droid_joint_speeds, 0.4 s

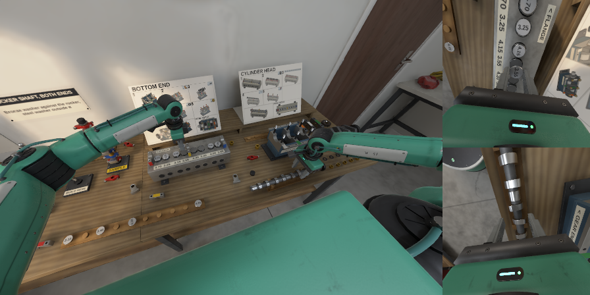R joints 76 94 -104 122 -105 65 -58, 361 -497 878, 0 0 -100, 100 -2 0, 52. L joints 78 14 -84 81 77 -91 -25, 626 -3 962, 0 0 -100, 100 -3 0, 29. Torso joints 690. Base. Camera 128 -28 1478, 62 -21 -76, -33 -94 0

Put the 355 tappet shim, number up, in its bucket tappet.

[0.00, 0.00, 0.00, 0.00, 0.00, 0.00, 0.00, 0.52, -0.10, -0.02, -0.05, -0.06, -0.09, 0.10, -0.02, 0.80, 0.000, 0.000, 0.000, 0.000]
